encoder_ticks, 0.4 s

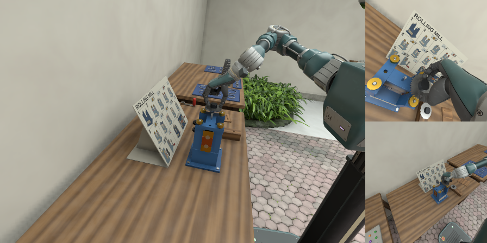R joints 122 62 -120 133 -118 73 -96, 468 -185 1014, -1 -1 -100, 99 -16 0, 36, tips 15 21 125, 24 73 126, 7 72 126, -10 40 66, -21 39 60. Torso joints 684. Base. Camera 533 618 1362, 7 -87 -49, -99 -12 8
3434,2752,677,3556,705,2876,958,36,15,21,125,24,73,126,7,72,126,-10,40,66,-21,39,60,684,0,0,2048

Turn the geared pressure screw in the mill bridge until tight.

3428,2866,675,3481,920,2621,315,36,15,21,125,24,73,126,7,72,126,-10,40,66,-22,39,59,684,0,0,2048
